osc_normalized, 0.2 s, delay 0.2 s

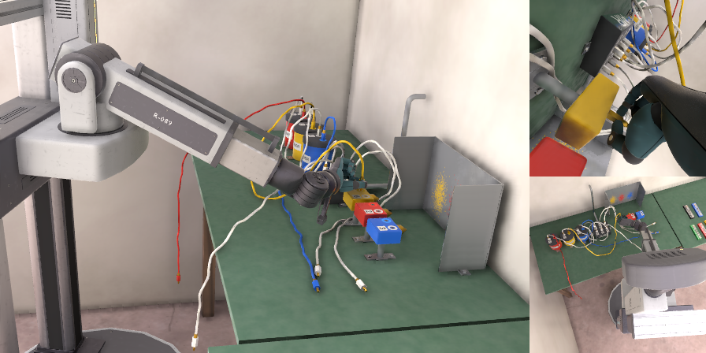R 714 189 918, 91 40 -11, -40 92 0, 0, tips 16 38 104, 19 57 104, 7 32 70, -8 29 65, -17 31 57. Base. Camera 611 -1306 1518, -10 92 -38, 99 13 5

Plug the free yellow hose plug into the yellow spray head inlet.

[0.004, -0.002, -0.029, 0.000, 0.000, 0.000, 0.99, -0.001, 0.002, 0.014, 0.003, -0.005, -0.014, 0.000, 0.000, 0.000, 0.000, 0.000, 0.000, 0.000, 0.000, 0.000, 0.000, 0.000, 0.000]
